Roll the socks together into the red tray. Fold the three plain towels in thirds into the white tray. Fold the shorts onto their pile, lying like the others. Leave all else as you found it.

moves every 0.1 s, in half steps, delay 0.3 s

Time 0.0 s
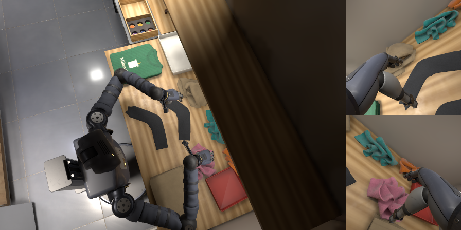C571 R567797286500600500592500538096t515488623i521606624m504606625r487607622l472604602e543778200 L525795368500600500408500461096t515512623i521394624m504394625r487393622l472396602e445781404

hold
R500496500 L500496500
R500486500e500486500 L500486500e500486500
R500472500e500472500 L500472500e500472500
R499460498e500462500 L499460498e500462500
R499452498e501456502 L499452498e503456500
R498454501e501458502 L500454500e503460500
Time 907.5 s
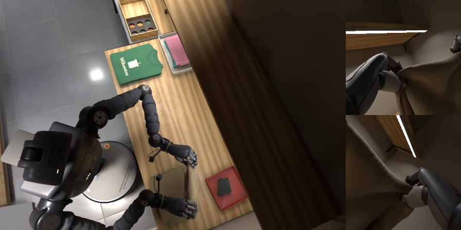C571 R547755221575559471561421498003t516541623i522559626m504559625r487554622l472555610e448788184 L548755268565552444439579501002t517462625i520445626m504446625r488451620l473450610e482769372

hold
hold
hold
hold
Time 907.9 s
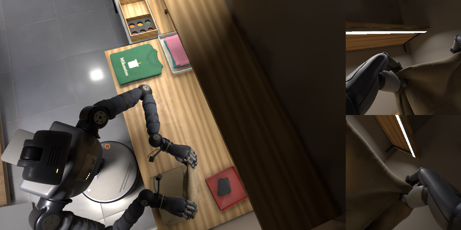C571 R546754221575559471561421498003t516541623i522559626m504559625r487554622l472555610e448788185 L547755268565551444439579501002t517462625i520445626m504446625r488451620l473450610e482769372

hold
hold
hold
hold
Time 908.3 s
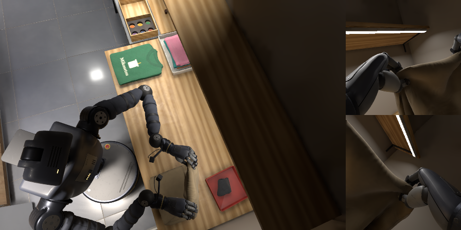C571 R546755221575559471561421498003t516541623i522559626m504559625r487554622l472555610e448788184 L548755268565551444439579502002t517462625i520445626m504446625r488451620l473450610e482769372

hold
hold
hold
hold
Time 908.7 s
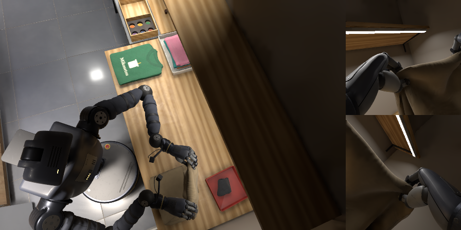C571 R546755221575559471561421498003t516541623i522559626m504559625r487554622l472555610e448788184 L548755268565551444439579502002t517462625i520445626m504446625r488451620l473450610e482769372

hold
hold
hold
hold
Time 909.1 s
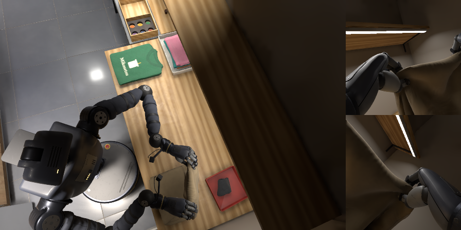C571 R546755221575559471561421498003t516541623i522559626m504559625r487554622l472555610e448788184 L548755268565551444439579502002t517462625i520445626m504446625r488451620l473450610e482769372

hold
hold
hold
hold
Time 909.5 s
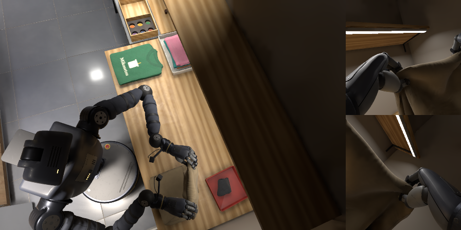C571 R546755221575559471561421498003t516541623i522559626m504559625r487554622l472555610e448788184 L548755268565551444439579502002t517462625i520445626m504446625r488451620l473450610e482769372

hold
hold
hold
hold
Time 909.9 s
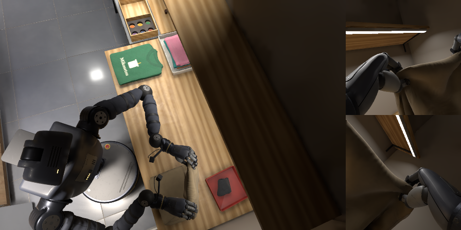C571 R546755221575559471561421498003t516541623i522559626m504559625r487554622l472555610e448788184 L548755268565551444439579502002t517462625i520445626m504446625r488451620l473450610e482769372

hold
hold
hold
hold
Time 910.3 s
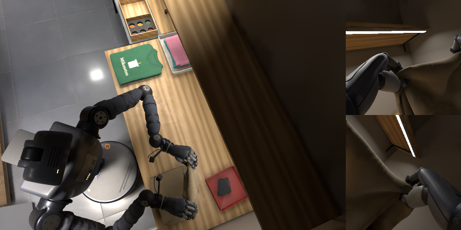C571 R546755221575559471561421498003t516541623i522559626m504559625r487554622l472555610e448788184 L548755268565551444439579502002t517462625i520445626m504446625r488451620l473450610e482769372

hold
R506500500498498501500 L501500502498498501500
R513502502500496503500 L506502500500496503500
R521504503500492506500 L510504499500492506500
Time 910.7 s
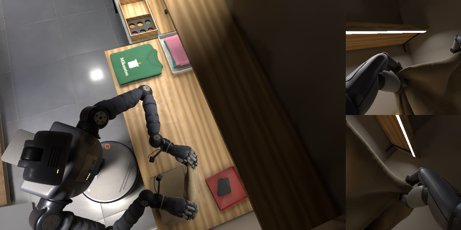C571 R546755221575559471561421498003t516541623i522559626m504559625r487554622l472555610e448788184 L548755268565551444439579502002t517462625i520445626m504446625r488451620l473450610e482769372

R530504503499490508500 L514504501499490508500
R535506504499488511500t502518493i498486495m500494498 L515506502498488510500
R539506505499486511500 L518508503499486511500
R539506505498486510500t503522490i499484494m500493498r500499500 L518508503498486513500
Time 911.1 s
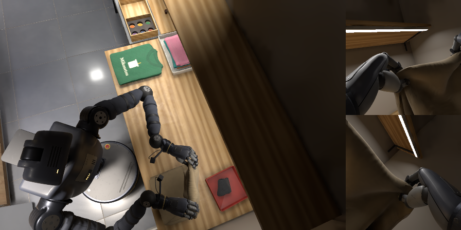C571 R549755221575561473563422500003t516541623i522559626m504559625r487554622l472555610e450787184 L549755268566553446437578499002t517462625i520445626m504446625r488451620l473450610e483770370

R539506505498486510500t503527487i499481493m500492497 L517506501498488513500
R539506505499486511500t504530484i499479491m501490496r500498499 L517506501498486510500
R539506505499486511500t505534481i498477490m501489495l500499500 L518506503499486511500
R539506505498486510500t506537478i499474488m501488495 L518506503499486511500
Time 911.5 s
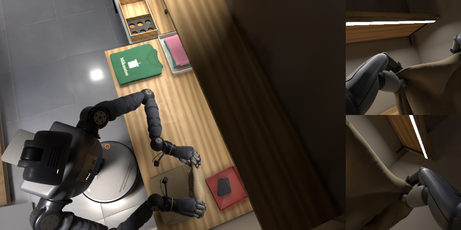C571 R557757223572566479569428508003t515541623i521559626m504559625r487554622l472555610e454782183 L553757269566558451431572492002t517462625i520445626m504446625r488451620l473450610e486772366

R541506507496486511500i495475488m500488494 L518506503499486511500
R541506507498486513500t504538477r501498500 L517508501498486510500
R539506505499486511500i497474488m501488494l500499500 L518508503496486511500
R535506504499488508500 L517506501498488510500e514496480
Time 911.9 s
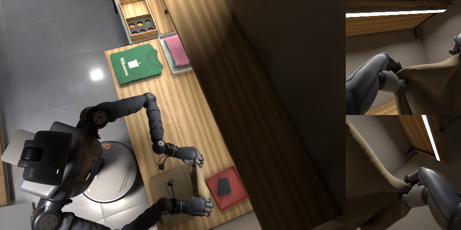C571 R566759224568572485574434516002t518541623i525558626m504559625r487553621l472554610e458776183 L557759270565563457426566484002t517462625i520445626m504446625r488451620l473450610e488773361

R532504504499490508500 L514504501499490508500
R524502503498492507500 L511502501499492508500
R515500502498494504500 L507502502500494506500
Rt504535480i497476489
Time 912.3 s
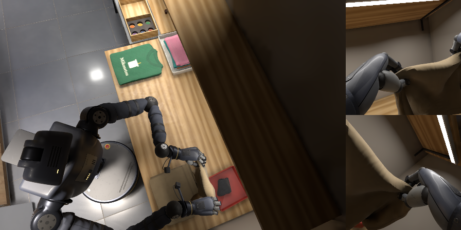C571 R574761226563577490577441524002t517542623i523559626m504558625r488552622l473553610e463769184 L561761270564567463423559475002t517462625i520445626m504446625r488451620l473450610e491773356

Rt502528486i497480492m500491496
Rt501521491i498484494m500493497
R500498500t501517493i500485495m500494498
hold
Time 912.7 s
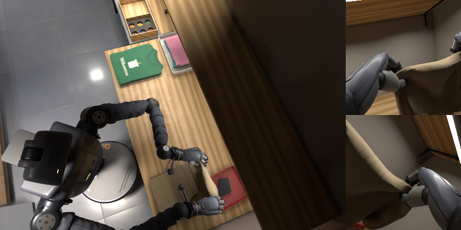C571 R578762226560580492578444528002t516542623i522559626m505558625r488552622l473553610e466765185 L563762271563570465422556472002t517462625i520445626m504446625r488451620l473450610e493773353

hold
hold
hold
hold
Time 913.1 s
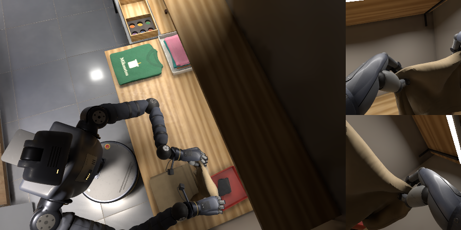C571 R578761226560580492578444528003t516541624i521559627m504558626r488551622l473553610e466764185 L562762271563570465422556472002t517462625i520445626m504446625r488451620l473450610e493773353

hold
hold
L500498500
hold
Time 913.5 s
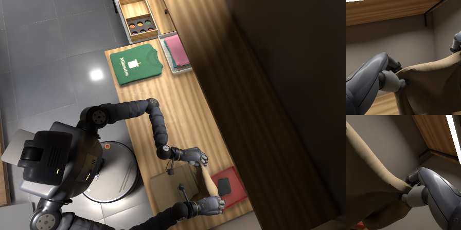C571 R578761226560579492578444528003t516541624i522559627m504558626r488551622l473553610e466764185 L562762271563570465422556472002t517462625i520445626m504446625r488451620l473450610e493773353

hold
hold
hold
hold
hold
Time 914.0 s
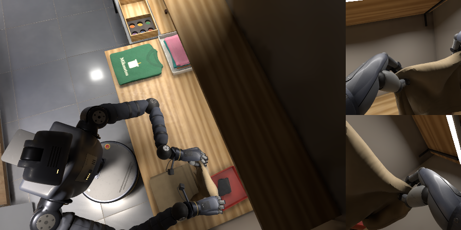C571 R578761227560579492578444528003t516541624i522559627m504558626r488551622l473553610e466765185 L563762271563570465422556472002t517462625i520445626m504446625r488451620l473450610e493773353

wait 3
R499500493503500500500 L502498493
R502502485 L507498486503500500500
R505506475506502500500e495496486 L509500476506502500500
R506508468508504501500 L513498470507504499500
R505510464508504501500 L515498466507504499500
R505512464510504499500 L514498464508504501500
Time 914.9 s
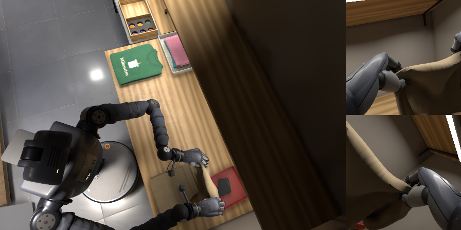C571 R579762225560580493578444528003t516541624i522559627m504558626r488551622l473553610e465765184 L563762269563570466422556472002t517462625i520445626m504446625r488451620l473450610e493773351

R505516466510506499500 L512500465510506499500
R504516468510506499500 L512500468510506499500
R502516472510504499500 L512500474510504499500
R503518476510504499500 L509500476510504499500
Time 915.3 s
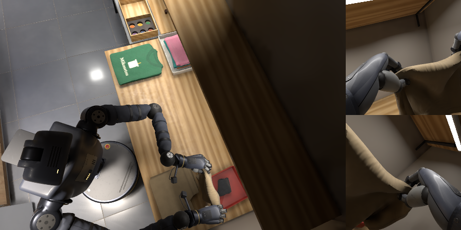C571 R580764218560580497579442522003t516541624i522559627m504558626r488551622l473553610e464765181 L567762262562572468421558478002t517462625i520445626m504446625r488451620l473450610e497772345

R501520480508506501500 L505500482510504499500
R500518484508506501500 L505500485508506501500
R498518489509504498500 L502502490507506499500
R496520493507504496500 L500504494509504498500
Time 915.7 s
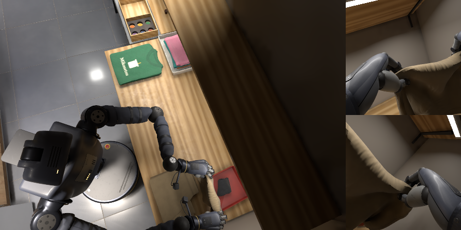C571 R582769211560580501579441513003t516541624i522559627m504558626r488551622l473553610e462768180 L570763256561574472421559486002t517462625i520445626m504446625r488451620l473450610e499771340

R493524495505502496500 L499512498506502495500e500498506
R493528498502500493500 L494520500502500493500
R494530500501500492500 L492530499501500492500
R494532500501500492500 L490534498501500492500
